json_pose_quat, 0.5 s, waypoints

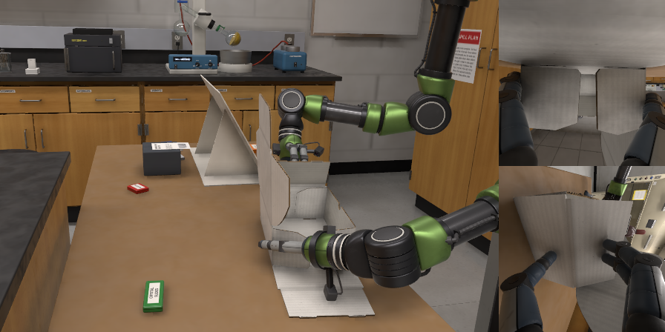R 450 -133 102, 6 94 -33, -7 33 94, 68, tips 0 -47 146, 12 38 147, -12 37 147. L 458 91 35, -1 -92 -40, 100 -4 6, 126, tips 0 98 131, 12 -88 140, -12 -93 136. Base. Camera 692 947 464, -12 -95 -29, -99 11 3
{"right": {"position": [0.450, -0.133, 0.102], "rotation": [0.045, -0.010, 0.815, 0.578], "gripper": 0.068, "thumb": [0.000, -0.047, 0.146], "index": [0.012, 0.038, 0.147], "middle": [-0.012, 0.037, 0.147]}, "left": {"position": [0.458, 0.091, 0.035], "rotation": [0.399, 0.614, 0.568, -0.376], "gripper": 0.126, "thumb": [0.000, 0.098, 0.131], "index": [0.012, -0.088, 0.140], "middle": [-0.012, -0.093, 0.136]}, "base": [0.000, 0.000, 0.000]}

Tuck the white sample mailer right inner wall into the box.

{"right": {"position": [0.450, -0.125, 0.076], "rotation": [0.047, -0.007, 0.871, 0.488], "gripper": 0.030, "thumb": [0.000, -0.030, 0.144], "index": [0.012, 0.029, 0.145], "middle": [-0.012, 0.029, 0.145]}, "left": {"position": [0.457, 0.090, 0.031], "rotation": [0.409, 0.606, 0.560, -0.390], "thumb": [0.000, 0.094, 0.134], "index": [0.012, -0.086, 0.141], "middle": [-0.012, -0.091, 0.137]}}
